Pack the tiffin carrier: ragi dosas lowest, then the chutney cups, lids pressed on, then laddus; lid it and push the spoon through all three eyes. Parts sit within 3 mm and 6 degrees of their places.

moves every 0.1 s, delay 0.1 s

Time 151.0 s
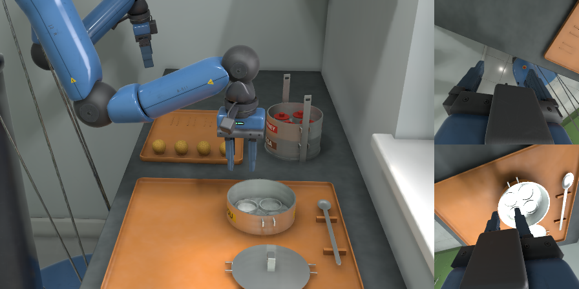C527 R515642499503600501599497488035e439609511 L448634665513599511513509401094e385612613

R483511478499485502500
R488512485500489502500
R494512493500494501500
R498507498
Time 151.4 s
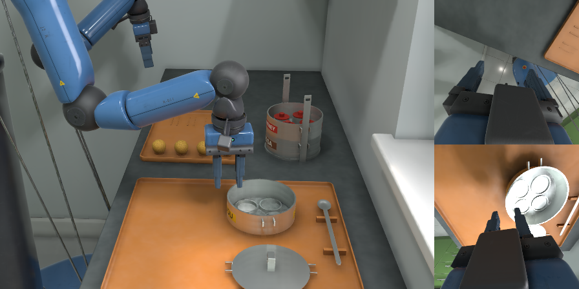C527 R508647491500600500600500508035e434610510 L448634665513598511513509401094e385612613

R500502500
R500500500499500500500
hold
hold
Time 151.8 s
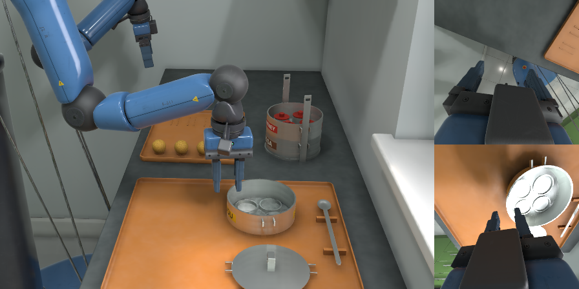C527 R508649491500600500600500509035e433611510 L448635665513599511513509401094e385612613

R501506500500499500500
R502514501
R501521501
R501525500501499500500
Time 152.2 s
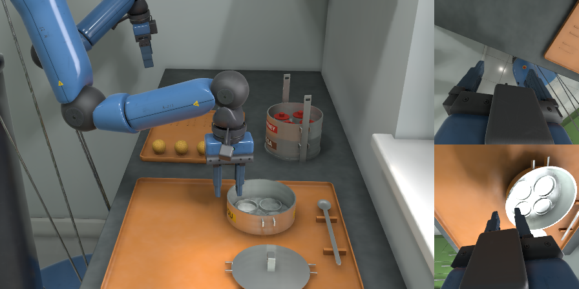C527 R508653491500600500599500510035e433611510 L448634665513599511513509401094e385612613

R500520500
R500512500500500500500
R500506500
hold
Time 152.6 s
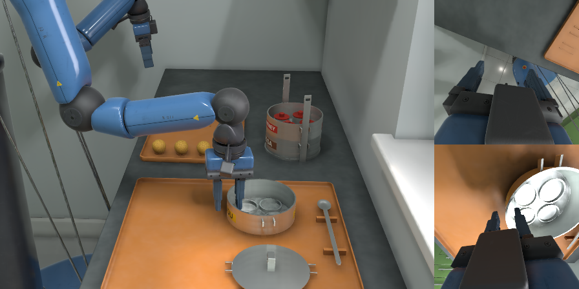C527 R508661491500600500599500511035e432611510 L448634665513599511513509401094e385612613

hold
R500499500500500500465
hold
hold
hold
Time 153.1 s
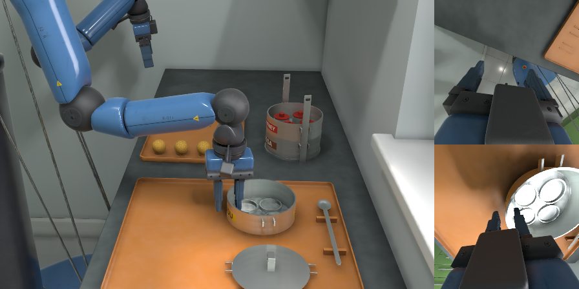C527 R508661491500600500599500511032e431611510 L448634665513599511513509401094e385612613

hold
R500500500
hold
hold
R500491502
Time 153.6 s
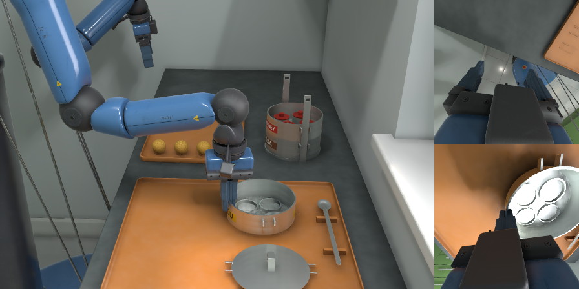C527 R508661491500600500599500511004e431611510 L448634665513599511513509401094e385612613

R500482507500500499500
R500476522500499497500
R499475537500499496500
R498477546501499495500
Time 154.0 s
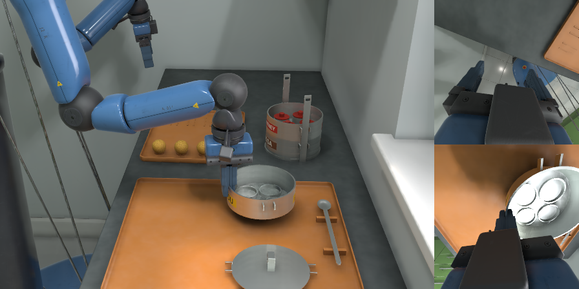C527 R509653498502600500599498511004e431611511 L448634665513599511513509401094e385612613

R498480550501498495500
R498481551501498495500
R499482551502498495500
R499482550502499495500
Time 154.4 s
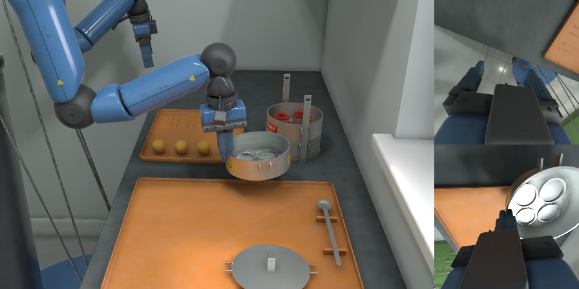C527 R508644520509600501599491514004e427612516 L448635665513599511513509401094e385612613

R499481550502499495500
R498481551501498495500
R498481551501498495500
R499482551502498495500
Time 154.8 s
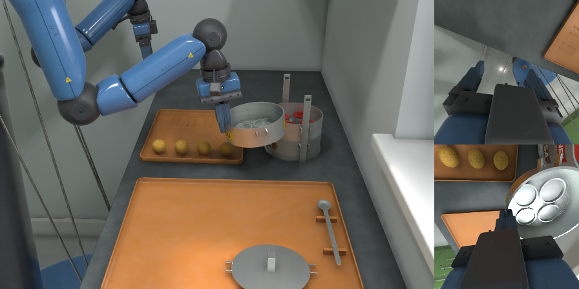C527 R507636542516599502597483516004e428612520 L448634665513599511513509401094e385612613

R501482550502498495500
R509483547502498494500
R519485542502498494500
R532491529501499495500
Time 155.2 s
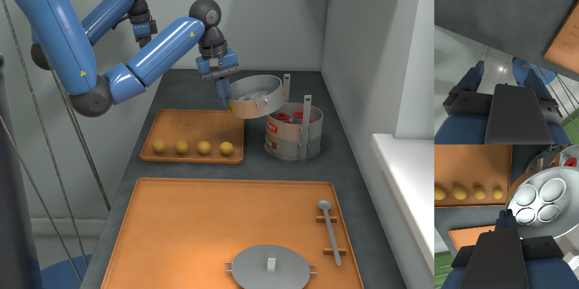C527 R510629564524597505595475518004e433610527 L448634665513598511513509401094e385612613

R539496516501499495500
R533499508
R521499504501499497500
R509499501
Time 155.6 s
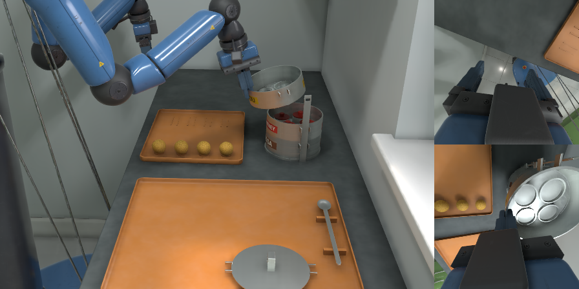C527 R525628571529596506594471519004e443606533 L448635665513599511513509401094e385612613

R502498499
hold
hold
hold
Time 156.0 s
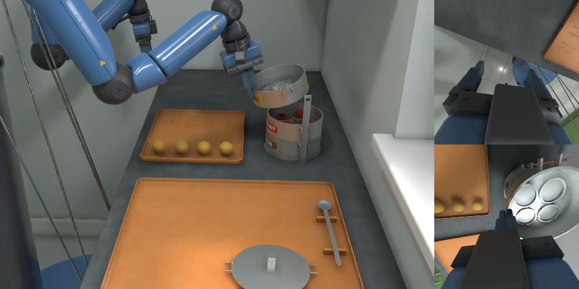C527 R526627571530595506593470520004e444605533 L448634665513598511513509401094e385612613

R507502501
R515504502501501499500
R520503503
R522502504
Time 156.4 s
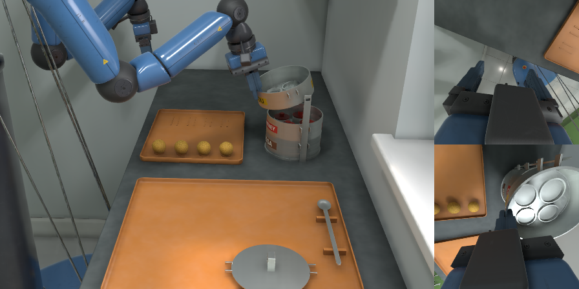C527 R530629571530595507593469519004e446604534 L448634665513599511513509401094e385612613

R520500505500500500500
R516498504499500502500
R508496502499500505500
R501495500498500508500
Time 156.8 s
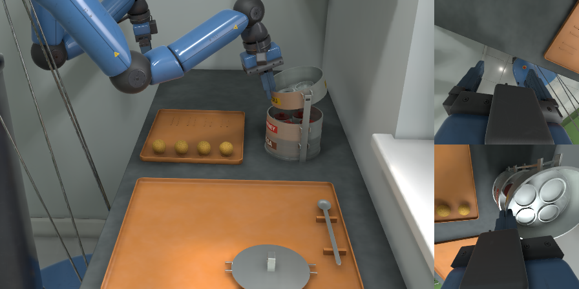C527 R538629573527596506594472519004e454600537 L448634665513598511513509401094e385612613

R499494499498500510500
R499494499498500510500
R499495500498500510500
R498497500498500510500
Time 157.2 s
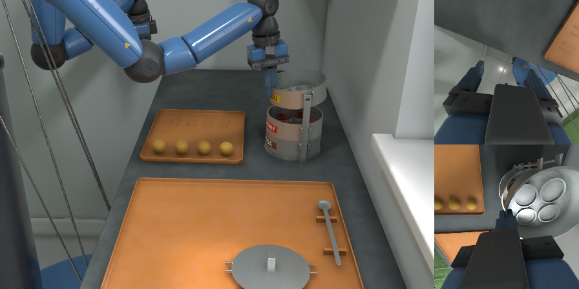C527 R538627573511599503597488520004e461594539 L448634665513598511513509401094e385612613

R498499500498500507500
R498499500499500505500
hold
hold
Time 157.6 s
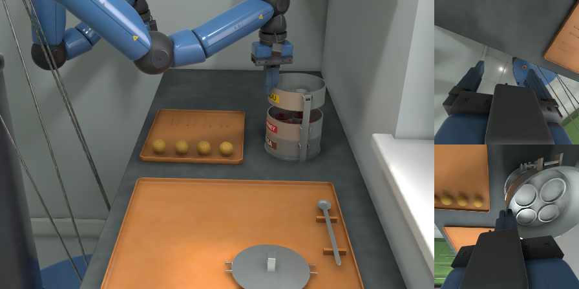C527 R537627573500600501598500520004e466590541 L448635665513599511513509401094e385612613

R500499500
hold
hold
R500507500
R500515499500500500500
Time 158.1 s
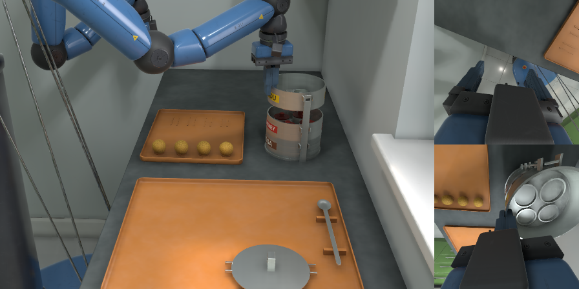C527 R537627573500600501598500520004e466590541 L448635665513599511513509401094e385612613

R499518499
R499516500
R499512500
R500508500500500500512
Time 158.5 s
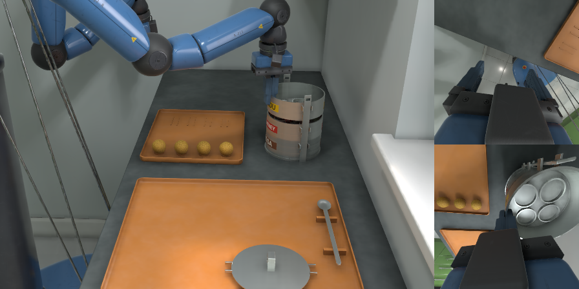C527 R537634573500600501598500520004e465591540 L448635665513599511513509401094e385612613

hold
hold
hold
hold
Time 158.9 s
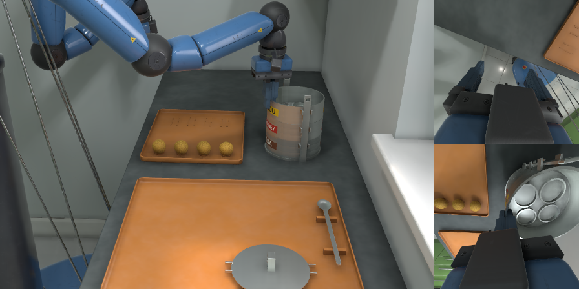C527 R537636573500600500598500520009e465591540 L448634665513598511513509401094e385612613

hold
hold
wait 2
R500491500
R500481500500501499500
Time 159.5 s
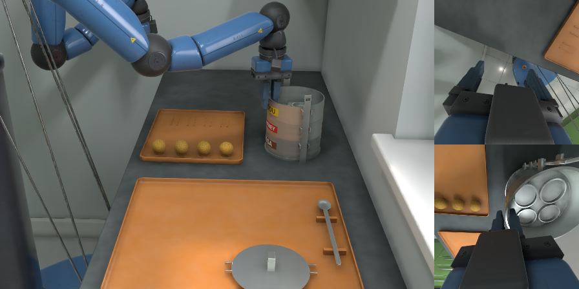C527 R537636573500600501598500520016e465591540 L448635665513599511513509401094e385612613

R501469501502506496500
R501463501504510494500
R501465501506513493500
R502470501507515493500
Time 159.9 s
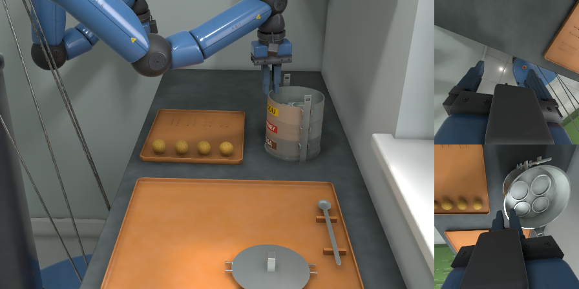C527 R537624573505600503599494512016e465591540 L448635665513599511513509401094e385612613

R501476500506515494500
R498482500506516496534
R492497498505517499500
R487511496504517502500
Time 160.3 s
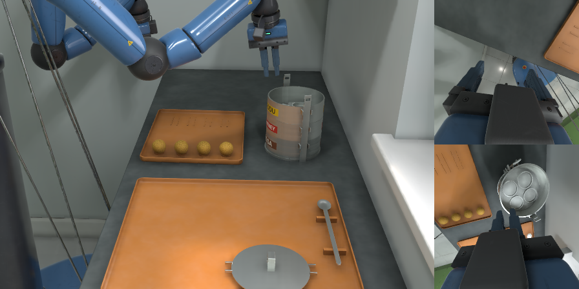C527 R537613573516598510598485487016e463593539 L448634665513599511513509401094e385612613

R483520495502516505500
R482523495501516506500
R481525495501517506500
R481525494501517506500
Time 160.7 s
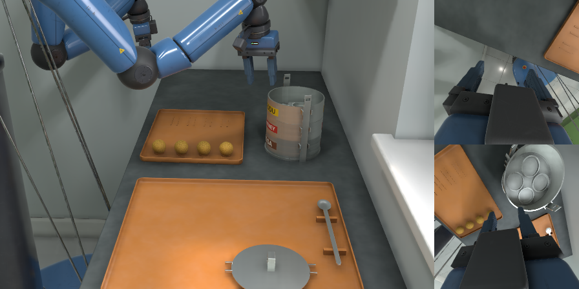C527 R530620571514599510592491462050e457598536 L448634665513599511513509401094e385612613

R481525494500517506500
R482525494500517505500
R482525494500518503500
R482525494500518501500
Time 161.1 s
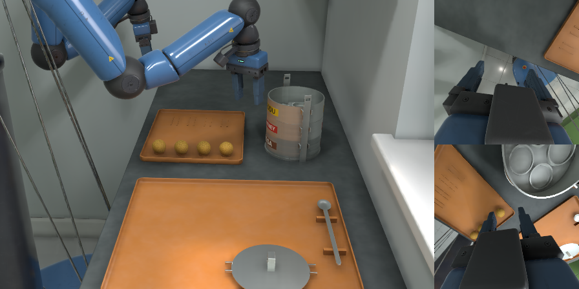C527 R522632569508599508579499439050e450603533 L448635665513599511513509401094e385612613

R482526494501518500500
R482526494501517499500
R483524494501516498500
R485522495501515499500
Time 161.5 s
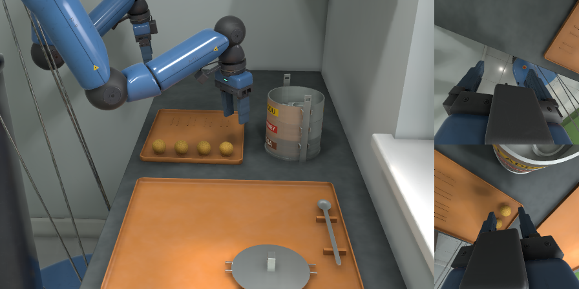C527 R514643566509599507559500420050e439608529 L448635665513599511513509401094e385612613

R491519497501511499500
R496515499500505499500
R498509499500502500500
R500503500
